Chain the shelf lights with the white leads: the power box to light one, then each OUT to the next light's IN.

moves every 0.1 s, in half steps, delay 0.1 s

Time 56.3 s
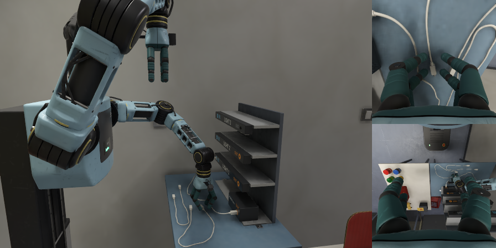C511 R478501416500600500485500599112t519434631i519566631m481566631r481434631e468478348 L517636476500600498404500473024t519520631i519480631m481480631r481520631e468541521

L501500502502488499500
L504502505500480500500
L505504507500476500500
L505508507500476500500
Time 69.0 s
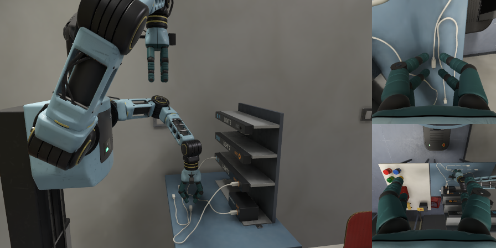C511 R478501416500600500485500599112t519434631i519566631m481566631r481434631e468478348 L503628474500600499400500496018t519517631i519483631m481484631r481517631e462535528

L505538507499486498500
L510536504500490500500e514512486
L509530501e514508486
L506520500e509510490
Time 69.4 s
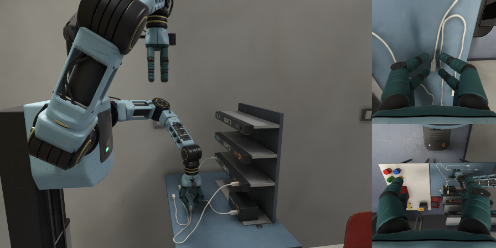C511 R478501416500600500485500599112t519434631i519566631m481566631r481434631e468478348 L504634475500600498401499489018t519517631i519483631m481484631r481517631e464538527

L504514500e506508493
hold
hold
L499500498
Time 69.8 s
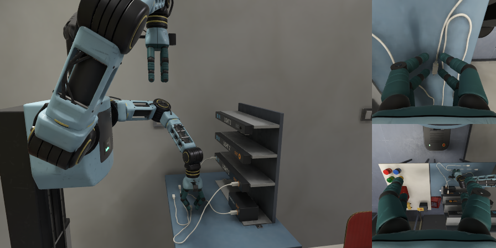C511 R478501416500600500485500599112t519434631i519566631m481566631r481434631e468477348 L505636475500600498401499488018t519517631i519483631m481484631r481517631e464539526

hold
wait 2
L499510498500498500500
L500520500500496500500
L502528499500494500500
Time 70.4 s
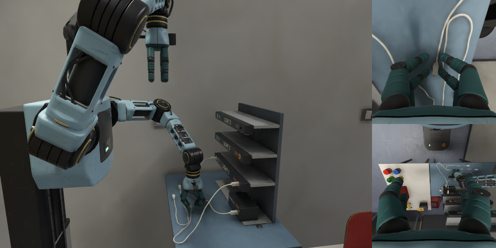C511 R478501416500600500485500599112t519434631i519566631m481566631r481434631e468477348 L505637475500600498401499488018t519517631i519483631m481484631r481517631e465540525

L502528499500494500500
L502522499
hold
hold
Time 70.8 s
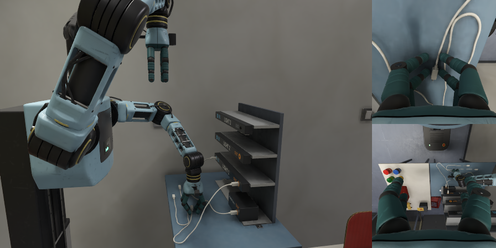C511 R478501416500600500485500599112t519434631i519566631m481566631r481434631e468477348 L506641475500600498401499485018t519517631i519483631m481484631r481517631e466542524

Lt500496500i500505500m500505500r500496500
hold
Li500505500r500495500
Lt500496500i500505500m500505500r500495500
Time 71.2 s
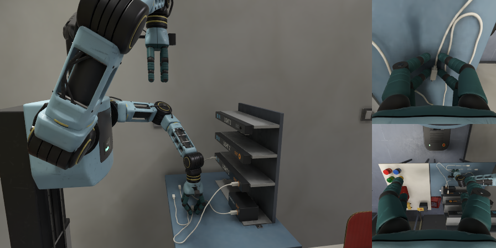C511 R478501416500600500485500599112t519434631i519566631m481566631r481434631e468477348 L506641475500600498401500485011t519514631i519487631m481486631r481514631e466542524

Lt500496500i500505500m500499500r500501500
Li500505500m500500499r500501500
Lt500496501i500505500
Lt500496500i500505500
